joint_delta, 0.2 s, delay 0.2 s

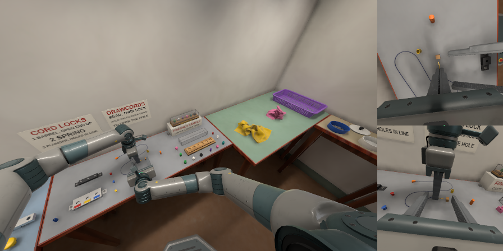R joints 39 0 -88 90 -25 -75 -98, 605 185 53, 88 23 -42, 25 -97 1, 75. L joints 65 34 -86 84 -110 78 -23, 641 210 18, 0 0 -100, -97 -25 0, 2. Torso joints 800. Base. Camera 138 -15 731, 72 -15 -67, -21 -98 0

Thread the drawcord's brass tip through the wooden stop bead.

R500503500503500500500500 L500497500498500500501498 B500500500
